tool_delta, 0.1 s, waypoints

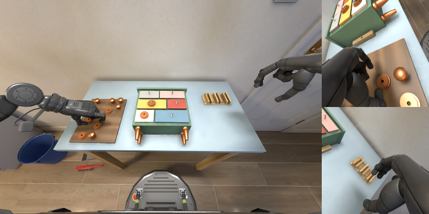R 344 239 248, 0 100 0, -33 0 94, 55, tips 15 12 125, 24 81 125, 6 82 125, -10 40 66, -22 39 59. L -299 429 235, 0 100 0, -97 0 -25, 29, tips 16 -17 107, 16 -78 108, 7 -44 74, -10 -40 66, -22 -39 60. Base. Head 0 46. Camera 470, 0 80 60, 100 0 0

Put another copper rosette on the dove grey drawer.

R500500500499500501501t500499500i500500500m500500500r500500500l500501500 L500500529500500499499t500500500i500500500m500501499r500500499l500500500 B500500500 E501500
